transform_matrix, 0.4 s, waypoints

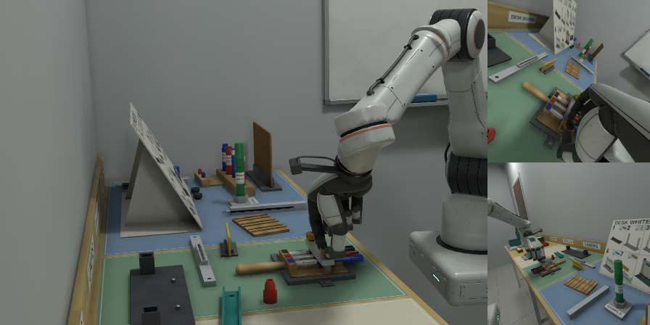R 465 289 44, 0 1 -100, 12 -99 -1, 14, tips 25 41 154, 25 89 156, 9 63 98, -14 59 88, -30 57 80. Base. Camera 682 1458 483, -5 -98 -21, -100 6 -3
matrix: 0.993 0.120 -0.001 0.465 0.120 -0.993 0.008 0.289 0.000 -0.008 -1.000 0.044; gripper: 0.014; thumb: 0.025 0.041 0.154; index: 0.025 0.089 0.156; middle: 0.009 0.063 0.098; ring: -0.014 0.059 0.088; little: -0.030 0.057 0.080
base: 0.000 0.000 0.000

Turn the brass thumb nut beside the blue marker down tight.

matrix: 0.993 0.119 0.002 0.464 0.119 -0.993 0.002 0.290 0.003 -0.001 -1.000 0.045; gripper: 0.006; thumb: 0.009 0.046 0.154; index: 0.041 0.083 0.156; little: -0.031 0.057 0.080
